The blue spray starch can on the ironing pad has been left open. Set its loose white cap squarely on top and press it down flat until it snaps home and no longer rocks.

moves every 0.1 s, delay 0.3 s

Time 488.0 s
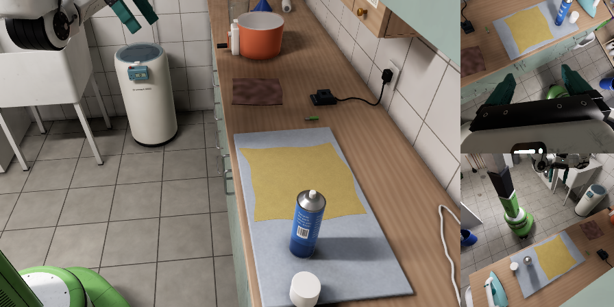C542 R446588465555579474479482404094e401587548

hold
R506500495
R516501489500500499500
R526502480501500498500
R531504472501500498500
R533507465501500497500
R534510461501499497500
R532512457501499497500
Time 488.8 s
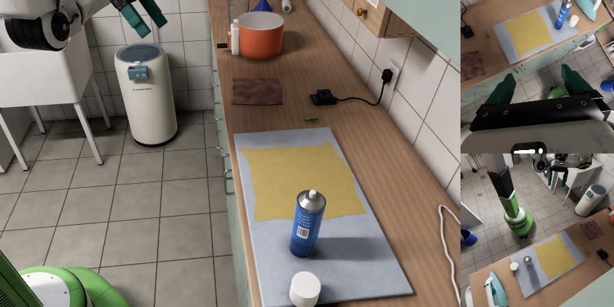C542 R456589457556579474479484404094e414581545

R530514455501500497500e550478467
R528516455501500497500
R526518455501499497500
R525519454501499497500
R523520454501500496500
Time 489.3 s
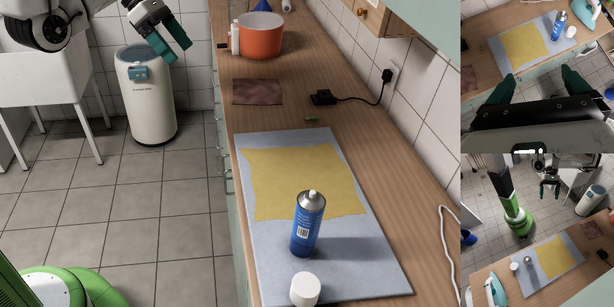C542 R473597435560577477479487403094e441570529

R522521454
R522522454500500497500
R522523455501500497500
R521524455501500497500
R520525455501499497500
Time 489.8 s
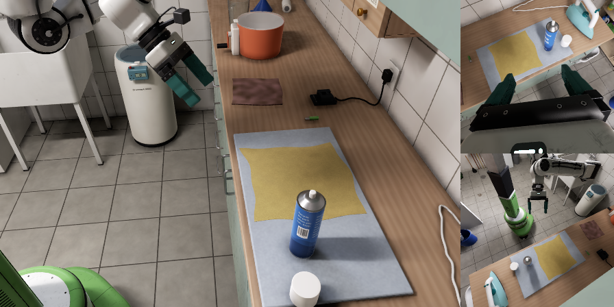C542 R486608411564574478479490403094e463568505

R520526456501499497500
R521527457501500497500
R521528457501500497500
R520529458500500497500
R520531459500500497500
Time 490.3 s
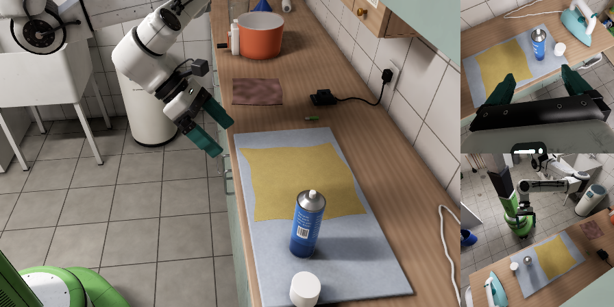C542 R498621387568571481479494402094e474575479

R522533461501500497500
R522534462501500497500
R522535464501500497500
R523536466501500497500
R525538469501499497500
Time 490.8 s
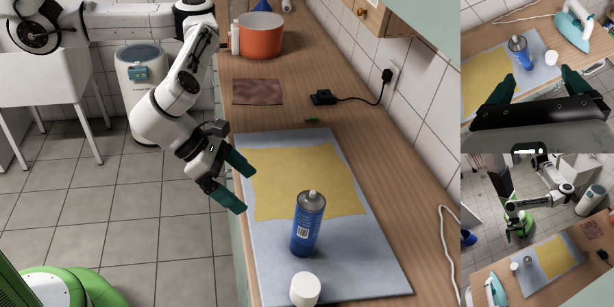C542 R510638365572567482479496402094e477586457

R526540473501499497500e493522467
R525539479e492521471
R523534485500500498500e492520479
R518527491e494516485
R513521495
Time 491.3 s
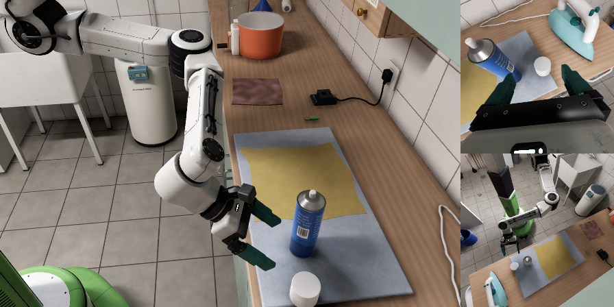C542 R523659350575564485480500402094e475598439

R508512498
R504505500
R501501500
hold
hold
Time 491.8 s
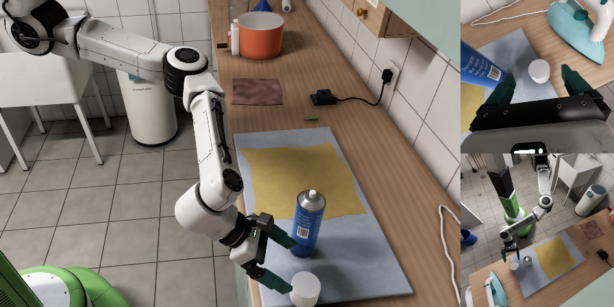C542 R530668347576563484480500402094e472603434

R501506500
R504515499
R509523497
R514527496
R518528496
R521527495
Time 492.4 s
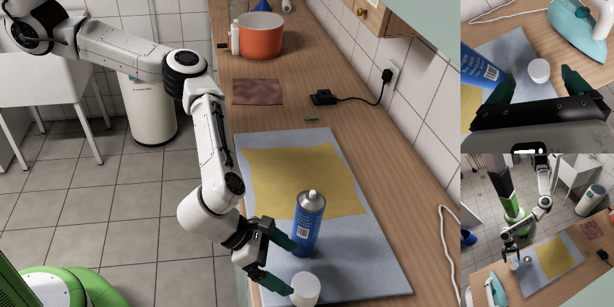C542 R531672346576563484480500402094e471606432

R521522495
R518517496
R514511497
R509507498
R505503499
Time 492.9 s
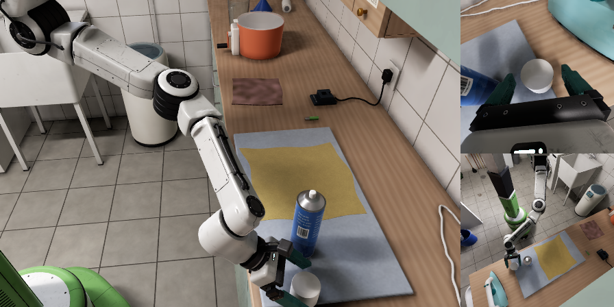C542 R541686344576563485480500402094e465614421

hold
R500500499
hold
R500500500501500500464
hold
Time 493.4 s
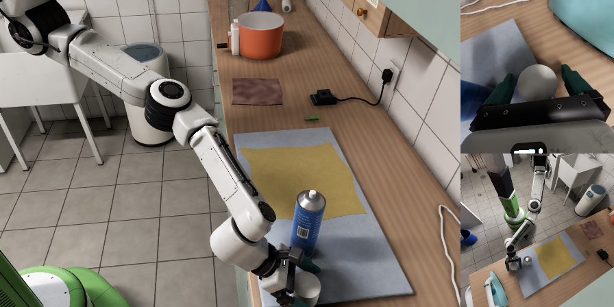C542 R545689343576563484480500402094e463615417

hold
hold
hold
hold
hold
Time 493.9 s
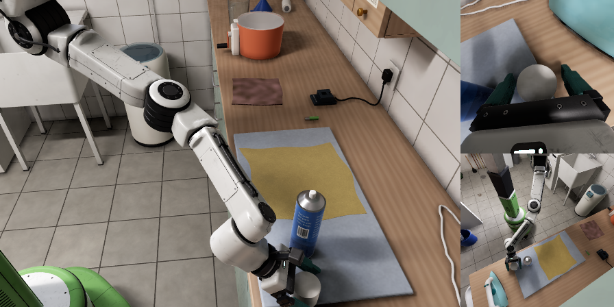C542 R545689343576563485480501402084e463615417

hold
hold
R499493500
R499484500
R500472501500498500500
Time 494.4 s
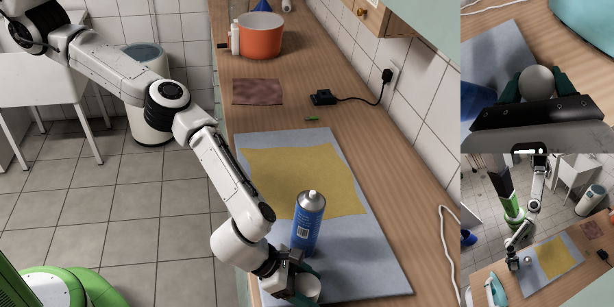C542 R545689343576563485480501402060e463615417

R498464500500497500500e511479509
R497458501500496500500
R497455502500496500500
R497453503500496500500
R496453505500495500500
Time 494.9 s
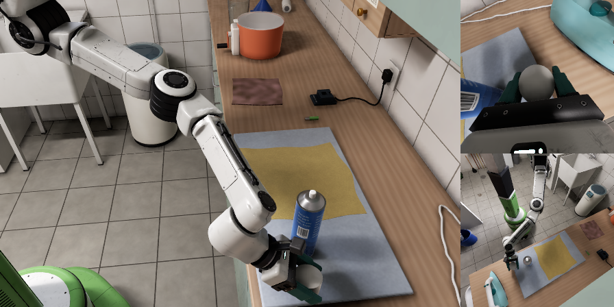C542 R544676343577563487483500401059e468606422

R497455507500495500500
R498459508500496500500e506476509
R499467509501497500500e505479508
R500475509501498500500e504485507
R500485507500498500500e503491507
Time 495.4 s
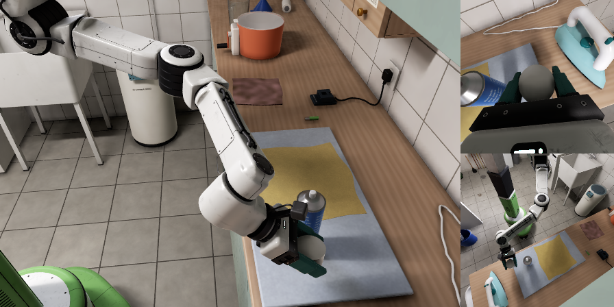C542 R542651346577563493491500400059e472594428

R501492503
hold
hold
R500499501
R502493509
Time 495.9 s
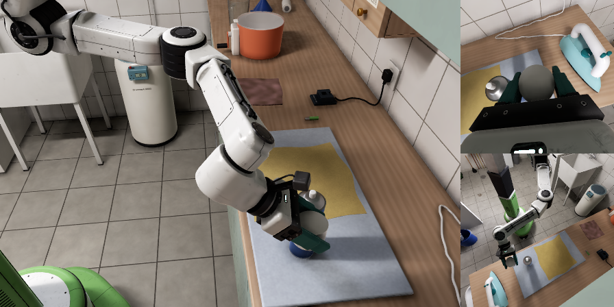C542 R542642349578563496494500400059e473589430

R504486519
R507482528
R508482532
R509487535
R509493536
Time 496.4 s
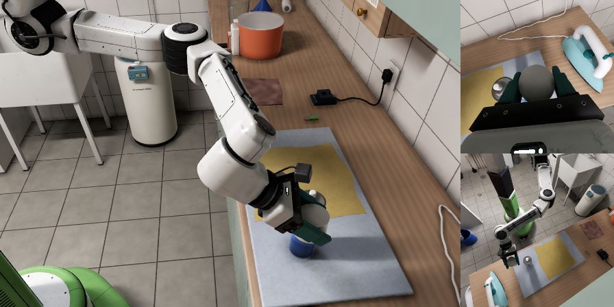C542 R544638355578563496494500400059e476586438

R507501531
R505508524
R503514513
R502517505
R500515501
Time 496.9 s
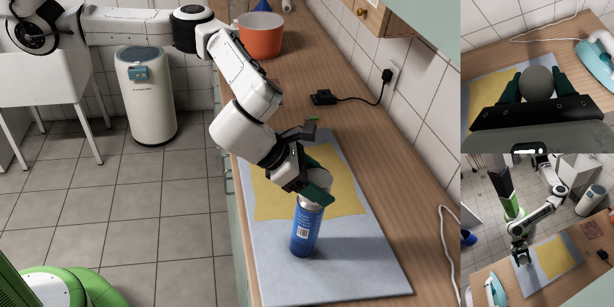C542 R548635372578563496494500400059e477585455

R499510500e500501500
R500505500
R500501499500500500493
hold
hold
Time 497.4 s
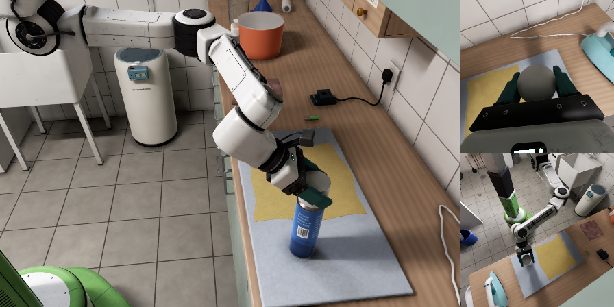C542 R548642375578563496494500400064e477588455

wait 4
R500501501
R500503501
R500505500
R500506500
R500506500
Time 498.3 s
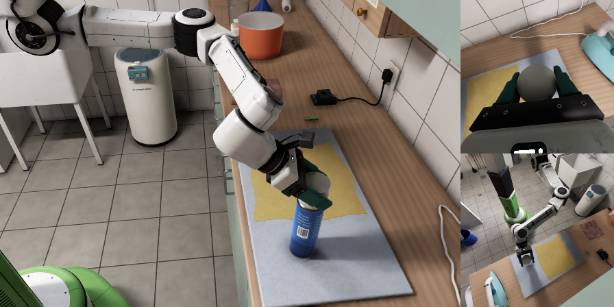C542 R548642375578563496494500400065e477588455

R500507501
R500509501
R500511501
R501514501
R500500500
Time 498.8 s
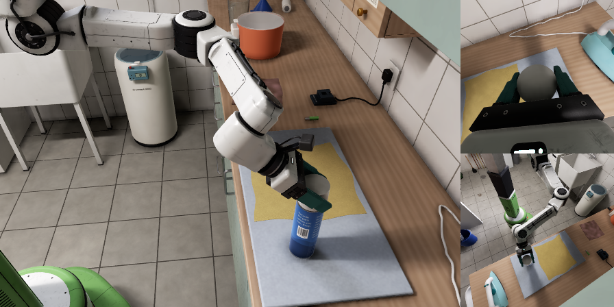C542 R548644375578563495494500400065e477589455

hold
hold
hold
hold
hold
